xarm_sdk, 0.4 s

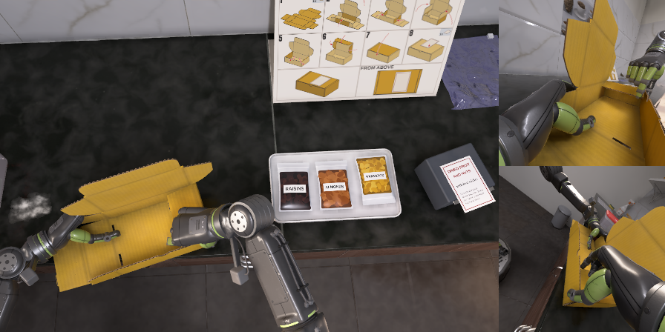R 545 -45 909, -2 13 -99, -10 99 13, 34, tips 20 11 125, 15 77 125, 6 43 73, -10 41 64, -21 39 58. L 582 137 868, 15 -86 -49, -87 12 -48, 40, tips 24 -24 124, 19 -83 125, 4 -76 125, -13 -72 122, -27 -74 109. Base. Camera 404 -177 1842, 33 2 -94, 9 -100 1
right.set_servo_cartesian([544.7, -44.8, 909.3, 172.5, -0.3, -174.0])
right.set_gripper_position(302)
right.move_thumb(19.5, 11.3, 124.6)
right.move_index(14.8, 77.4, 125.5)
right.move_middle(6.2, 43.3, 73.0)
right.move_ring(-9.5, 40.6, 64.5)
right.move_little(-20.9, 39.4, 58.4)
left.set_servo_cartesian([581.5, 137.5, 868.2, -135.2, -46.8, -133.5])
left.set_gripper_position(358)
left.move_thumb(24.4, -24.1, 123.9)
left.move_index(18.8, -82.6, 124.8)
left.move_middle(3.7, -76.4, 125.3)
left.move_ring(-12.7, -71.7, 121.9)
left.move_little(-26.8, -74.1, 109.3)
base.move(0.0, 0.0, 0.0)

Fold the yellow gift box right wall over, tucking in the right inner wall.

right.set_servo_cartesian([547.7, -44.6, 906.2, 173.5, 0.1, -173.5])
right.set_gripper_position(66)
right.move_thumb(15.3, 31.5, 123.0)
right.move_index(16.0, 62.2, 123.5)
right.move_middle(6.2, 43.3, 70.0)
right.move_ring(-9.5, 40.6, 61.4)
right.move_little(-20.9, 39.4, 56.4)
left.set_servo_cartesian([577.5, 132.9, 858.8, -135.8, -46.5, -134.2])
left.set_gripper_position(405)
left.move_thumb(14.7, -15.9, 124.8)
left.move_index(20.5, -77.2, 125.4)
left.move_middle(3.7, -75.8, 125.3)
left.move_ring(-12.7, -72.4, 121.9)
left.move_little(-27.6, -74.2, 109.2)
base.move(0.0, -0.1, 0.0)
